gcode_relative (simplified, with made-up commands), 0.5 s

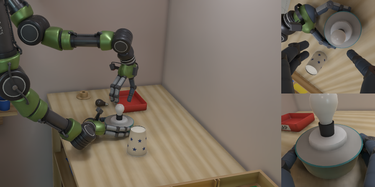R 545 -87 25, 94 27 -22, 28 -96 0, 112, tips 0 -64 145, 12 66 147, -12 65 146. L 558 -104 151, -24 -18 -95, 85 43 -30, 78, tips 0 48 146, 12 -46 147, -12 -47 146. Base. Camera -68 -1469 835, 42 81 -40, 90 -44 6

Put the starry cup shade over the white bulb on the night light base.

T1 G91 G1 X0.0 Y0.0 Z0.0 A0.0 B0.0 C0.0 S97.4
T1 M100 (middle) 0.0 -1.3 0.7
T2 G91 G1 X-13.7 Y-39.2 Z6.8 A-7.5 B7.2 C56.5 S78.1
